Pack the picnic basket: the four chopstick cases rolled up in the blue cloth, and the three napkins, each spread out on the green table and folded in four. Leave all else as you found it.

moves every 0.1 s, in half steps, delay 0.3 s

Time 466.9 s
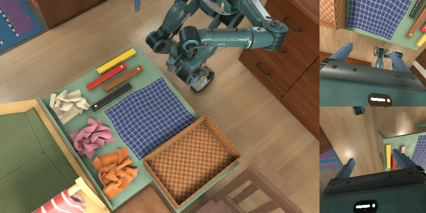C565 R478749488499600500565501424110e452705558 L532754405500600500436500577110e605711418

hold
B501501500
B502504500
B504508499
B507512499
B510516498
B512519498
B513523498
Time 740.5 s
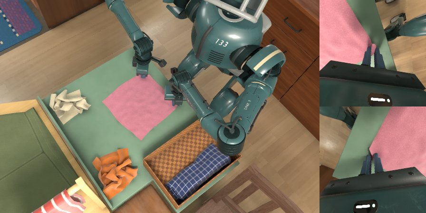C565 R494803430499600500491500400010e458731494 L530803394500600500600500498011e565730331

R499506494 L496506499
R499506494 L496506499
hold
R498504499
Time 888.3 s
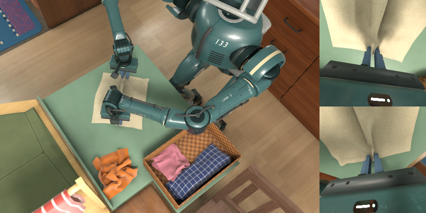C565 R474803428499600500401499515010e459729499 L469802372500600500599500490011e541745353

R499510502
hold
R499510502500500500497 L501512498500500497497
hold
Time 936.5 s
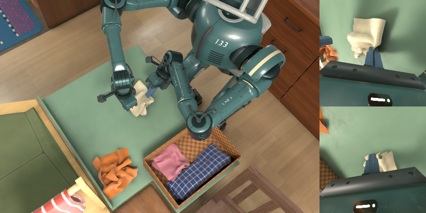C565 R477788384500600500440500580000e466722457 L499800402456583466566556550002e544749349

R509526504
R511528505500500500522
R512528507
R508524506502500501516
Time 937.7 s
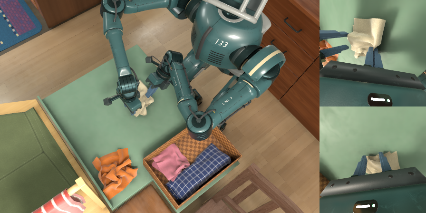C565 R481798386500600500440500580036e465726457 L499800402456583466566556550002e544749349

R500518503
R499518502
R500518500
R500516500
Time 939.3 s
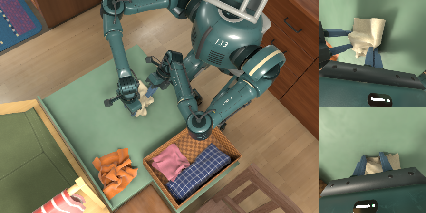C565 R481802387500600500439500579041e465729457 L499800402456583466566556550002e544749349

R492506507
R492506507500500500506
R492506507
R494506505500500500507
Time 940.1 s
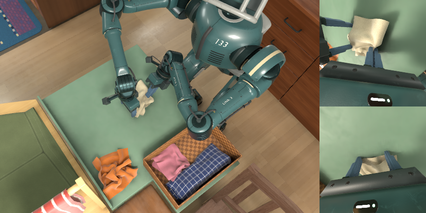C565 R479802389500600500439500580066e464729460 L499800402456583466566556550002e544749349

hold
hold
hold
R499502502
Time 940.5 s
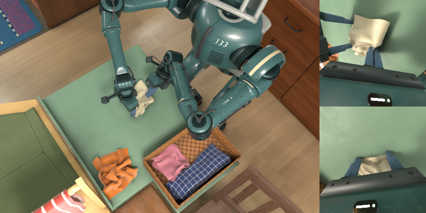C565 R478802390500600500439500580072e463729461 L499800402456583466566556550002e544749349

R499498502
R499492502
R499482502
R500476500
R501474498
R502474494
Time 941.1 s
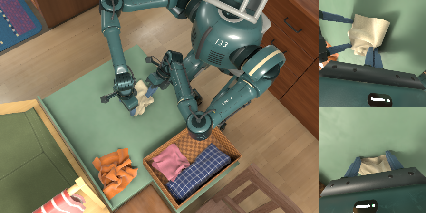C565 R478801390500600500439500580072e463728461 L499800402456583466566556550002e544749349

R505478489
R509484484
R511488485
R508494489
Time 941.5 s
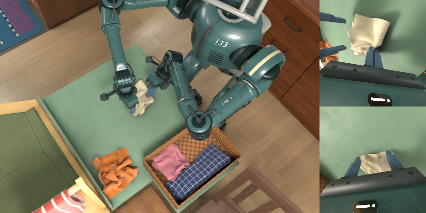C565 R478796389500600500439500580072e463726462 L499800402456583466566556550002e544749349

R503496492
R501500496
hold
hold
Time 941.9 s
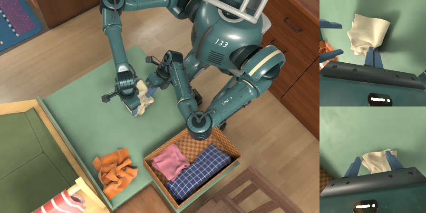C565 R480793386500600500439500580072e465724459 L499800402456583466566556550002e544749349

R500500500
R500498500 L501504498501500498510
R494490501 L500500500501500498506
R485480504502502501488 L500496500501500498510
R472466507 L497492500
R463458513500500500480 L500494500500500500503
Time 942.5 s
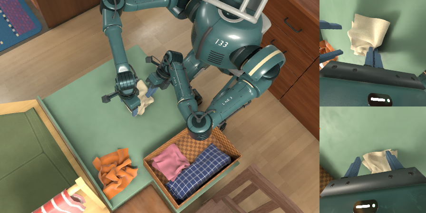C565 R480793386500600500439500580072e465724458 L499800402456583466566556550002e545749349

R452460525 L502494501
R448466534 L503494502
R465480524
hold
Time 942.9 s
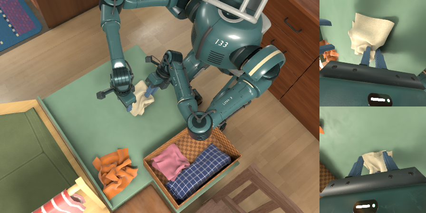C565 R475787388500600500440500580052e464722461 L499799402456584467566555551016e545749349

R500500500
hold
R499500502
R495500504 L502498501
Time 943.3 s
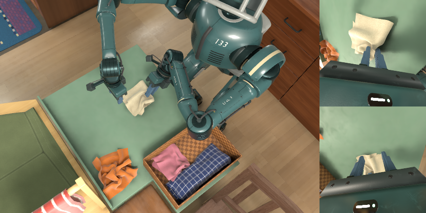C565 R468782392500600500440500580050e463720467 L500799402456584467566555551016e544748349

R488498509500500500493 L503496502501500498500
R479494519 L506492505502500497500
R469490529500500500491 L508490506504500495500
R460488538 L508486509505500494500e497484500
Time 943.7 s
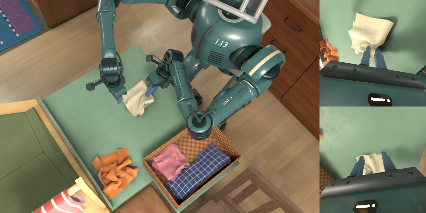C565 R467782393500600500440500580049e463720467 L500798403456584467566555551016e544748349

R456488542500500500495 L511486508506500492503e497478500
R454488546 L510486507508500489500e502484494
R454492546503500500497 L506488505511500485504
R456496547 L503490502512500484500
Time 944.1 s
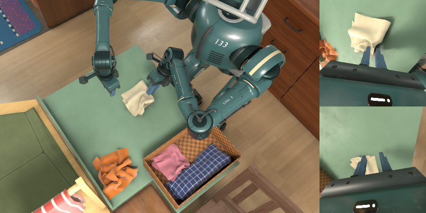C565 R460780399500600500440500580032e461720473 L502796404460586470569551552016e544747349

R457498548500500500497 L500492503513500482507
R461500546 L496494502515500479500
R462500544 L494494501518500476505
R466500540 L494496498519500474500
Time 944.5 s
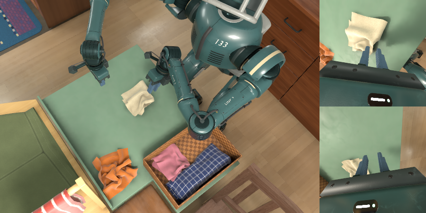C565 R450778409500600501440499580025e460720482 L503793405469592477573538556023e545745347

R471500536e501498526 L493496500518500476506
R476500529e502496521 L493498500515500479500
R481500523 L491500498514500481507
R488500516 L494500498511500485500
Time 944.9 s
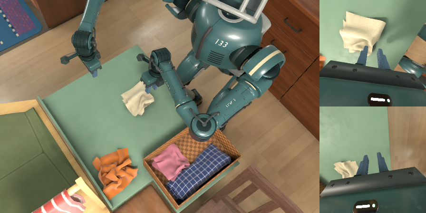C565 R442778418500600500440500580025e459721491 L502792405487599490578517560032e546746346

R493500510 L496500499506500492500
R496500505
hold
hold
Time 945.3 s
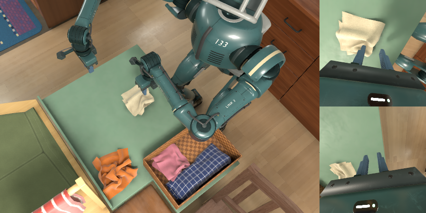C565 R438778423500600500440500580025e460721495 L500792405499600500580501561041e546748346

hold
L497500498
L494502495
L486504492
L483508490
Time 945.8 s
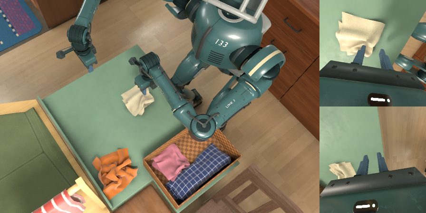C565 R438778423500600500440500580025e460721495 L500792405500600500580500561041e546748347

L478514489
L478518489
L483522493
L489522495
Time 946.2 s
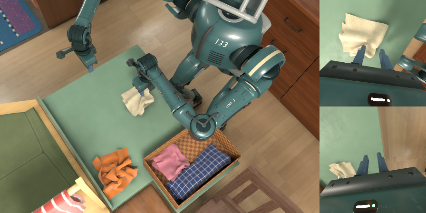C565 R438778423500600500440500580025e460721495 L498793403500600500580500561041e546748347

L494518498500502500500
L498510499
L498504499500500500500
hold
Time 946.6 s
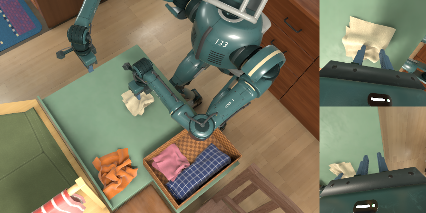C565 R438778423500600500440500580025e460721495 L494797402500600500580500560041e546750348

hold
hold
L502504501
L502514501
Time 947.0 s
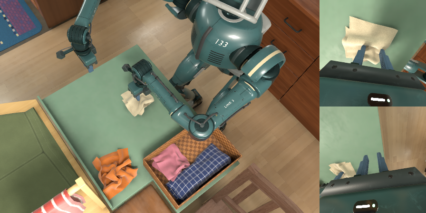C565 R438778423500600500440500580025e460721495 L494799401500600500580500560041e546751348

L500520500
L498520499
L500520500
L502520501
L503520500
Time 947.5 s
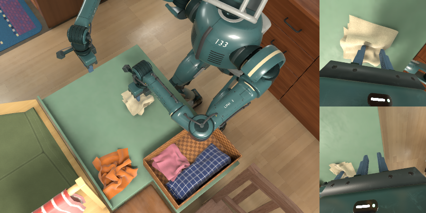C565 R438778423500600500440500580025e460721495 L494801402500600500580500560041e546752348

L503516500
L503514500
L500512500
L500510500
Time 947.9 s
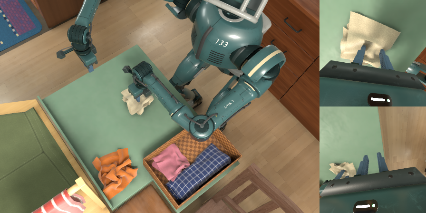C565 R438778423500600500440500580025e460721495 L494802402499600500580501560041e546753348

hold
L503508500
hold
L500508500501500498497
L500508500501500498496
hold
L503508500498500499503
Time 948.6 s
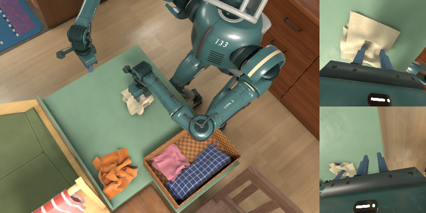C565 R438778423500600500440500580025e460721495 L494802402499600500580501560041e546753348

hold
hold
hold
hold
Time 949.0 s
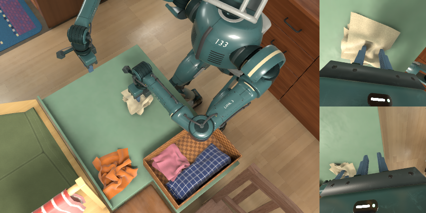C565 R438778423500600500440500580025e460721495 L493802401499600500580501560037e546753348

L502508501501500498497
L500508500
L501510498
hold
L501510498498500499496
hold
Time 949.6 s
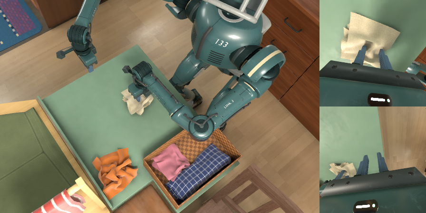C565 R438778423500600500440500580025e460721495 L493802402500600500580500560037e546753348

hold
L501510498501500498500
L501508498501500498496
hold
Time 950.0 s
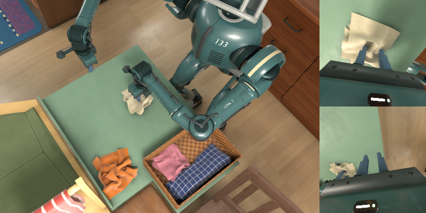C565 R438778423500600500440500580025e460721495 L493802401499600500580501560034e546753348

L500510500498500499496
hold
L500510497500500500496
hold
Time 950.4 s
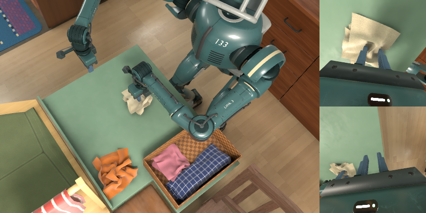C565 R438778423500600500440500580025e460721495 L493802401499600500580500560030e546753348

L500510497501500498496
hold
L500508497498500499496
hold
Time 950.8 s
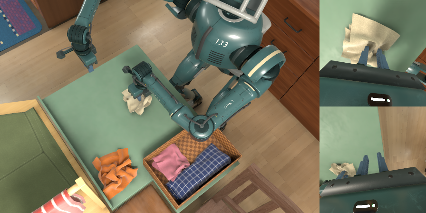C565 R438778423500600500440500580025e460721495 L493802401499600500580501560021e546753348

L498510499500500500496
L498510496
hold
hold
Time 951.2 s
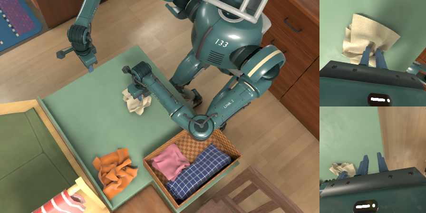C565 R438778423500600500440500580025e460721495 L493802401500600500580500560015e546753348

L500508497498498499495
hold
L498510499498500499497
hold
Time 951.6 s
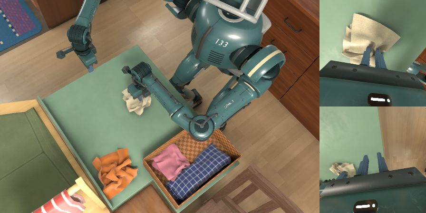C565 R438778423500600500440500580025e460721495 L493802401500600500580500560012e546753348

L500510497500500500497
hold
L500510497
hold
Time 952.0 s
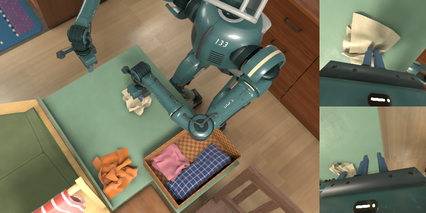C565 R438778423500600500440500580025e460721495 L493802401500600500580500560005e546753348

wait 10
L500508497
L500510497
hold
hold
hold
hold
hold
hold
hold
L500508497
hold
L500510497
hold
hold
hold
hold
hold
